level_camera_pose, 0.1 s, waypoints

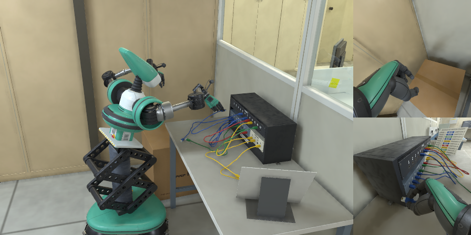R 319 890 2121, 63 76 19, 34 -4 -94, 1, tips 15 36 124, 16 59 125, 7 45 63, -10 43 56, -22 42 51. L -108 814 2420, 21 98 -7, -31 0 -95, 14, tips 15 -27 124, 15 -68 126, 6 -43 74, -10 -40 66, -21 -39 59. Base. Camera 1776, 0 41 91, 100 0 0
R580723780563576519534496406001t500500500i500500500m500500500r500500500l500500500 L473704855521598493469500405014t500500500i500500500m500500500r500500500l500500500 B500500500

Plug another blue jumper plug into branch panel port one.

R577713768563576513526495403000t503523491i504479491 L473704855521597493469500405013
